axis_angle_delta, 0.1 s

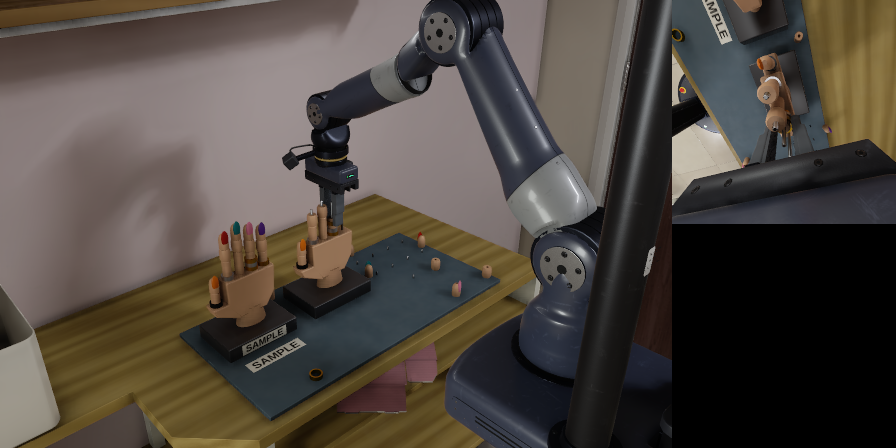R 580 32 187, 0 1 -100, 100 1 0, 23. Base. Camera -308 746 745, 69 -56 -45, -64 -77 -3

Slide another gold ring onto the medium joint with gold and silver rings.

position: 0.0 0.0 -0.7; rotation: -0.97 -0.25 0.07 0.3; gripper: 0.0
base: 0.0 0.0 0.0
